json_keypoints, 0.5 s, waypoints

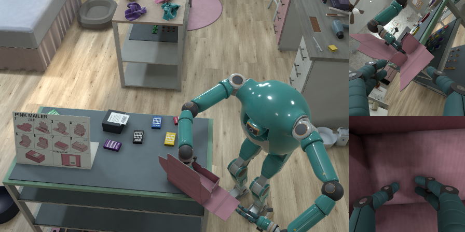R 615 -61 867, 0 2 -100, -15 99 2, 29, tips 0 -23 145, 12 23 147, -12 23 147. L 528 258 888, 18 -98 -5, -57 -6 -82, 78, tips 0 48 146, 12 -47 147, -12 -47 147. Base. Camera 1339 681 2467, -45 -52 -73, -76 65 0
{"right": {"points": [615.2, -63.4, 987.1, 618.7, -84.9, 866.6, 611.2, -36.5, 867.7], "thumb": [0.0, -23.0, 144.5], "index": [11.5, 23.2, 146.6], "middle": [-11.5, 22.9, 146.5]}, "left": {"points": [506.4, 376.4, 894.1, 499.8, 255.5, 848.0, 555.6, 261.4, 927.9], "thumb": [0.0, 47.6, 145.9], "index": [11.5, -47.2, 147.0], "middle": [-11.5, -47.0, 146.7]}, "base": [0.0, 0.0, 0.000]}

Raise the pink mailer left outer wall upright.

{"right": {"points": [615.4, -63.4, 972.2, 618.2, -82.0, 851.7, 611.6, -39.1, 852.7], "thumb": [0.0, -19.5, 143.8], "index": [11.5, 18.3, 145.6], "middle": [-11.5, 18.0, 145.7]}, "left": {"points": [506.0, 376.5, 877.0, 523.8, 258.1, 820.8, 527.5, 258.2, 932.2], "thumb": [0.0, 55.1, 146.0], "index": [11.5, -53.6, 147.0], "middle": [-11.5, -53.7, 146.8]}}
